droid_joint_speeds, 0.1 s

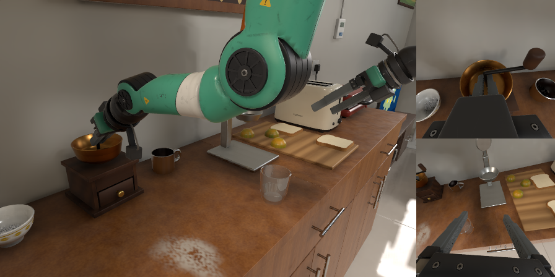R joints -16 -52 135 -1 -33 -161, 192 -148 228, 74 20 -64, 6 -97 -24, 80. L joints 19 4 79 9 -29 -11, 459 334 154, 79 18 -59, 23 -97 0, 7. Torso joints 503. Base. Camera -183 450 398, 77 -52 -37, -55 -83 1

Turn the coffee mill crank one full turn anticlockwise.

[-0.01, -0.01, 0.00, -0.01, 0.01, 0.01, 0.00, 0.00, -0.04, 0.05, 0.00, -0.01, 0.00, 1.00, 0.000, 0.000, 0.000, 0.00]
